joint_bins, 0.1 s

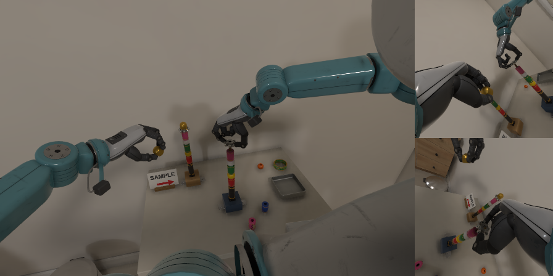R joints 109 1 -98 79 81 -52 34, 525 130 272, 1 -1 -100, 65 76 0, 18, tips 17 23 107, 17 69 108, 6 45 64. L joints 137 96 -133 110 150 -31 -70, 486 338 313, 43 -44 -79, -56 56 -62, 17, tips 14 -30 124, 24 -62 125, 5 -64 125. Torso joints 280. Base. Camera 23 213 635, 84 -3 -55, -9 -99 -9

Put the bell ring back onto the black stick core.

128 128 128 128 128 128 128 10 128 128 128 128 128 128 128 128 128 128 128 128 128 128 128 128 7 128 128 128 128 128 128 128 128 128 128 128 128 128
